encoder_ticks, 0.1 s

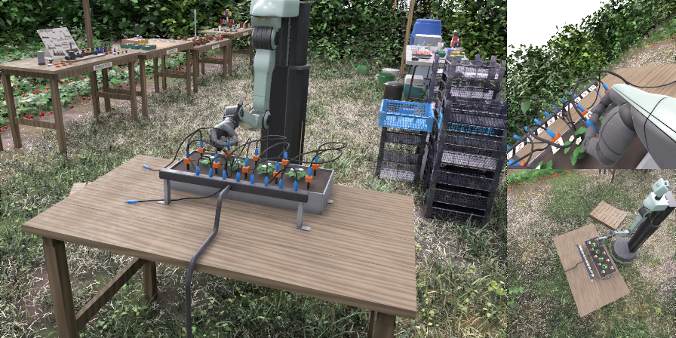R joints -15 0 115 14 -43 64, 635 240 910, 40 84 -38, 90 -44 -1, 0, tips 22 41 129, 25 65 131, 8 55 74, -14 52 66. Torso joints 564. Base. Camera 1925 1333 1507, -74 -55 -38, -61 79 3
1874,2044,3355,2204,1553,2773,0,22,41,129,25,65,131,8,55,74,-14,52,66,564,0,0,2048

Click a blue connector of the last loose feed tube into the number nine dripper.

1874,2044,3356,2204,1553,2773,0,24,52,125,28,52,122,8,55,75,-14,52,67,564,0,0,2048
